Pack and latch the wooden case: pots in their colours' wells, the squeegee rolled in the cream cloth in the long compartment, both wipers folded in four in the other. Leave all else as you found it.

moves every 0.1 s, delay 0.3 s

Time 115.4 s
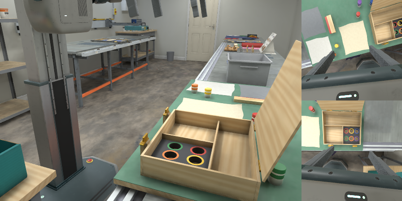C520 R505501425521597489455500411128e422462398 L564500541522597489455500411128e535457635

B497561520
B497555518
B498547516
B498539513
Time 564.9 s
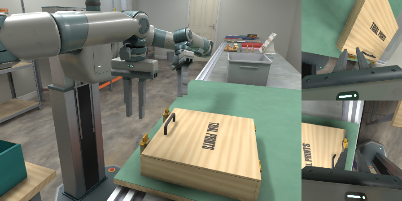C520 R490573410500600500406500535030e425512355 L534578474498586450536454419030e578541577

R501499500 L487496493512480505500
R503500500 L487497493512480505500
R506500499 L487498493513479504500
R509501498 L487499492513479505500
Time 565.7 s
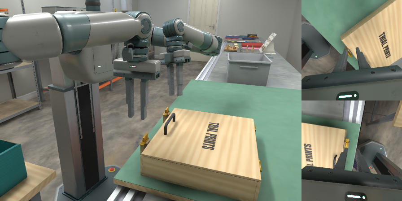C520 R492574409500600500406500535030e427512356 L527576469505597476573480435030e578533545

R510508498 L487504493512479505500e493478470
R509509498 L488505493512480505497
R507510499 L489506493510483504500
R505510499 L490506493507488503500
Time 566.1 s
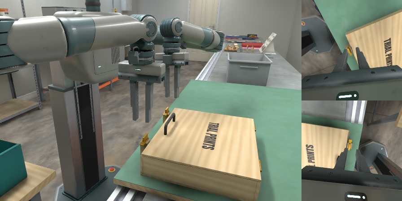C520 R496576407500600500406500535030e429513356 L523577466503599490586492450030e577525534

R503508500 L492505494
R501506501 L494504496
L497502498500498500500
L498501500500499500500
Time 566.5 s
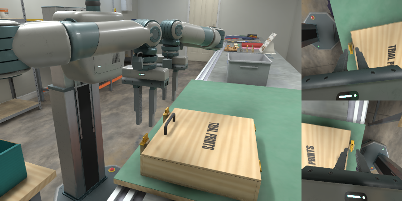C520 R498579407500600500406500535030e430515356 L519579463500600499593500464027e574525527

L499500501
hold
R500499501
hold
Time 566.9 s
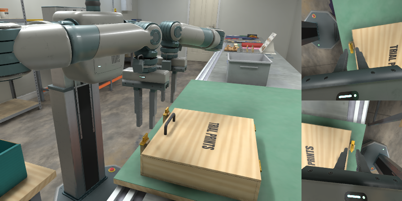C520 R498580407500600500406500535030e430515356 L519580462500600500594500465027e574525526

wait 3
L500500502
hold
hold
R499504501 L500504502
R499509501500500500495 L499509503500500500497
R498517501 L499516503
R499521501500500500496 L499521503
R499523501 L500523502
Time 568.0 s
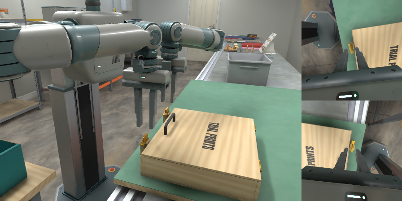C520 R498581407500600500406500535026e430516356 L519581463500600500594500465025e574526526

R500521501 L500522502500500500495
R500518501 L500518502
R499513501e502505501 L500514501
R499508501 L499508501
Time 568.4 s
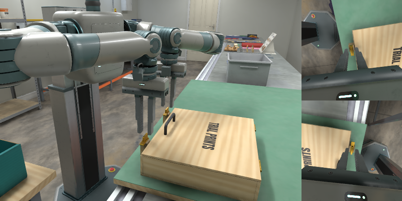C520 R498587407500600500406500535022e430520356 L519587463500600500594500465020e574531527

R499504502500500500497
hold
R500499502500500500494 L500500501499500500494
hold
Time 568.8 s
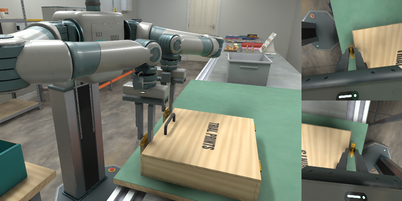C520 R498592406500600500406500535022e430521356 L519592463500600500594500465019e573533527

R501499501500500500493 L500499501500500500486
R500499501500500500493
R500499501499500500493 L500499501
hold
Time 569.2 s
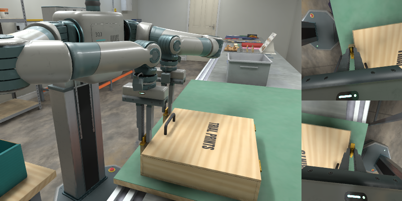C520 R497592407500600500406500535014e430521356 L518592463500600500594500465014e574533527

hold
hold
hold
hold
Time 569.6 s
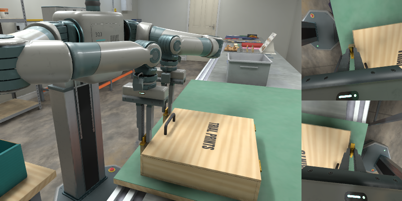C520 R497592407500600500406500535014e430521356 L518592463499600500594501465014e573533527

R500499501500498500500 L500499501499498500500
R500499501500496500500 L500499501499496500500
R500499501500492500500 L500500502499491499500
R500499501500488499500 L500500502500487499500
R500499501500483499500 L500500501500482500500
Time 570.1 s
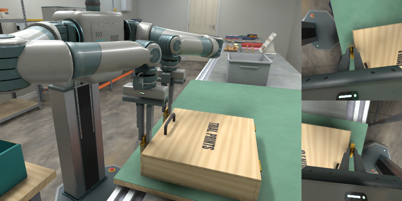C520 R497592407500600500406500534014e430521356 L518592463499600500594501466014e574533527

R500499501500478499500 L500499501500478500500
R500499502500473500500 L500499501500474500500
R500499502500470500500 L500499502500471500500
R500499502500468500500 L500499501500468500500
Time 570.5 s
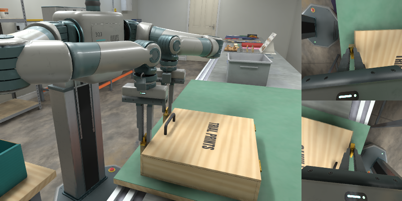C520 R497592407500600500402500519014e430521356 L518592463500600500598500482014e573534527

R500499501500466500500e501497500 L500499501500466500500
R500499501500465500500 L501499501500465500500
R500499501500464500500 L501499501500464499500
R499499501500464500500 L501499502500464499500
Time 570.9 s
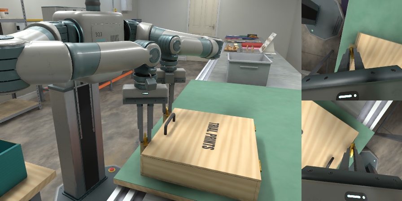C520 R497592407500600500401500486014e430521356 L518592463500600500599500514014e573535527

R499499501500464500500 L501500502500464499500
R499499501499464500500 L500500502500464500500
R499499501499465500500 L500500502500465500500e500501501
R499499501499466500500 L500499502500466500500e502488501
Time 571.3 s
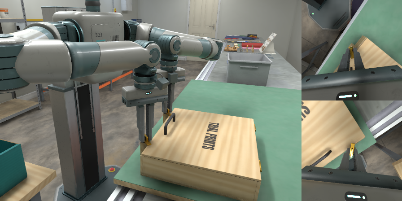C520 R498592407500600501414501450014e430521356 L518592463500600500586500550014e573536527

R499499501500468500500 L501499502500468499500e503483501
R499499501500471500500 L501499502500471499500
R499499501500475500500 L500499502501475499500
R500499501499479500500 L500500502501479500500
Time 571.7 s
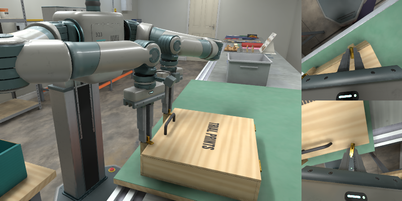C520 R498592407501600500438501422014e429521356 L518592463500600499563501578014e573534527

R500499501499483501500 L500500502501483500500
R500499501499488501500 L500500502500488500500
R499499501500491500500 L500499502500491500500
R499499501500494500500
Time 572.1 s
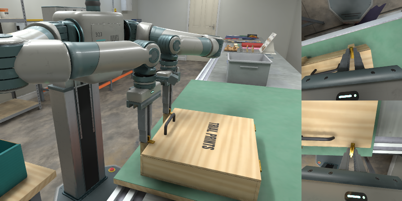C520 R497592407500600500457501410014e429521356 L519592463500600500542500591014e573533527

hold
hold
hold
R500499501499498500512 L500500502500499500512
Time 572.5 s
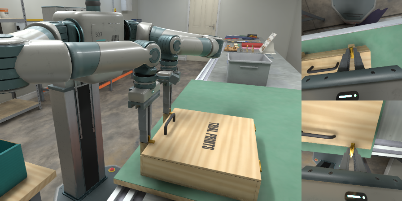C520 R497592407500600501463501407014e429521356 L519592463500600500536500593014e573533527

hold
hold
hold
R500499501500499500506 L499498501500500500506
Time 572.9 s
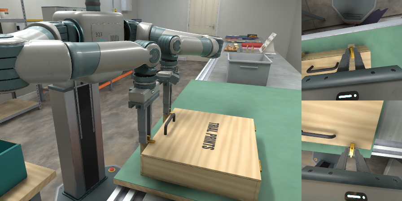C520 R497592407500600500464500407026e430521356 L519592463500600500535500594026e574533527

R500497501 L499496501
R500493501500500500506 L500493501500500500506
R499485501 L500486501
R499477502500500500508e501486500 L500477502500500500508e501492499
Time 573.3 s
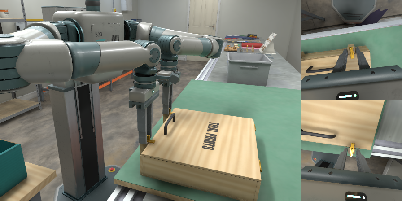C520 R497592407500600500465500406032e430521356 L519592463500600500535500594032e573533527

R499466502 L499466502e501476497
R499458503500500500508 L498457504500500500508e501466497
R498452504e502483501 L497451506e503449501
R496450505500500500508e501475502 L496448509500500500508e502446504
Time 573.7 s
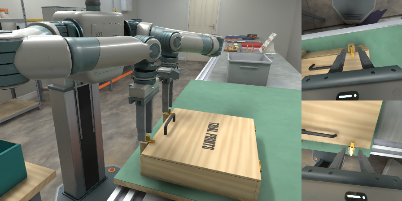C520 R497586407500600500465500406046e430517356 L519586463500600500535500594046e574530527

R495449507 L495448513e501451506
R494449508500500500506 L494450516500500500506e501458509
R493453509 L493455518
R493458510 L493460518
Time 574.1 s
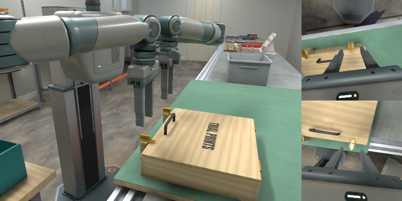C520 R496570408501600500465500406068e429510356 L518569466500600500535500594067e574514527

R494467509 L494468516
R495475507 L495476513
R497484505 L497485510
R498491503500500501503 L498492506500500500503
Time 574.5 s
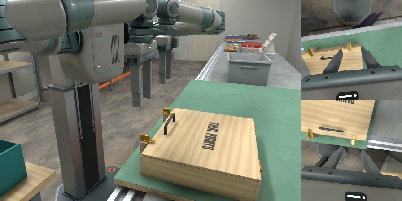C520 R495558410501600500465500406068e429503357 L516558470500600500535500594068e574504530

hold
hold
hold
hold
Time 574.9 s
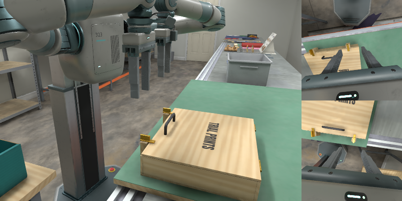C520 R494555411500600500465500406071e430501357 L515555472500600500535500594071e574501531

hold
hold
hold
R500499502
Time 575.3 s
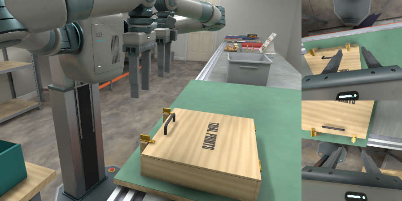C520 R494555411500600500465500406071e430501357 L515555472500600500535500594071e574501531

hold
hold
hold
hold
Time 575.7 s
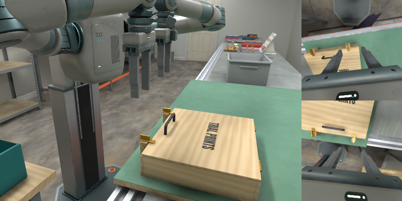C520 R494555411500600500465500406071e430501357 L515555472500600500535500594071e574501531

done
